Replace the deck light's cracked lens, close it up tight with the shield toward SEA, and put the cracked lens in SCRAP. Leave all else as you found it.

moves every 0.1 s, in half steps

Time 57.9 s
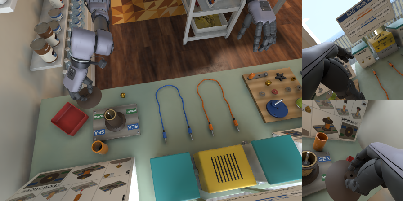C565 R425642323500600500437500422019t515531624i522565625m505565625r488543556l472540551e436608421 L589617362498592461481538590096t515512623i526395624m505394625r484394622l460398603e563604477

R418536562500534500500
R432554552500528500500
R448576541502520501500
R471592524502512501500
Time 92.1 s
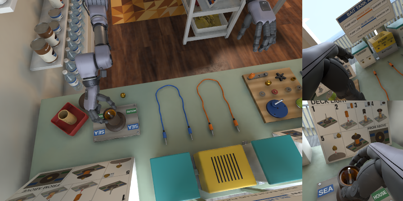C565 R448655304552580471451500413051t515513624i523579625m505578624r488543556l472540550e434608421 L589617362498592461481538590096t515512623i526395624m505394625r484394622l460398603e562604477

R500510500
R500510500
R499510502
R499500502
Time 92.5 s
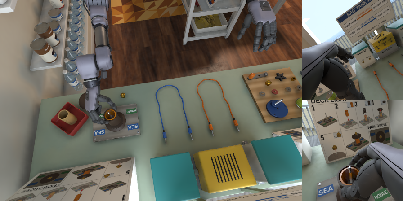C565 R448656303553580470451500413051t516512624i523579625m505578624r488543556l472540550e435608421 L589617362498592460481538590096t515512623i526395624m505394625r484394622l460398603e562604477

hold
hold
hold
hold
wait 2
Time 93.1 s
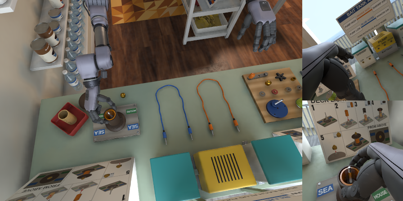C565 R448656304552580471451500413051t515513624i523579625m505578624r488543556l472540550e435608421 L589617362498592461481538590096t515512623i526395624m505394625r484394622l460398603e562604477

R497500501498498496500
R496502500495496492500
R496504500
R500506500
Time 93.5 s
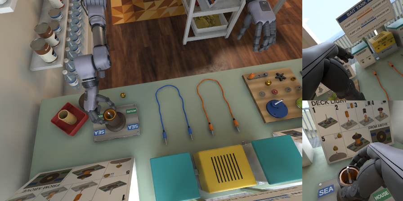C565 R448656303556577470453500412051t516512624i523579625m505578624r488543556l472540550e433608421 L589617362498592461481538590096t515512623i526395624m505394625r484394622l460398603e562604477

R500510500
R499510502t499517498i500492499
R499498502
hold
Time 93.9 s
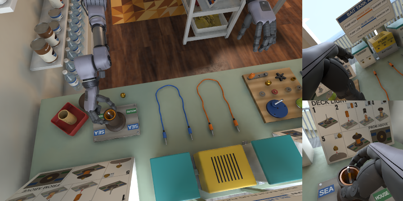C565 R448656303556578470453500412051t515512624i523579625m505578624r488543556l472540550e433608421 L589617362498592461481538590096t515512623i526395624m505394625r484394622l460398603e562604477

hold
hold
hold
hold
R500502500
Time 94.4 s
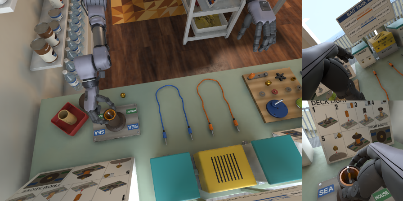C565 R448656303556578470453500412051t514513624i523579625m505578624r488543556l472540550e433608421 L589617362498592461481538590096t515512623i526395624m505394625r484394622l460398603e562604477

R502506501501502498500
R502506501
hold
R500500500
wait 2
Rt501509500i500496500m500496500
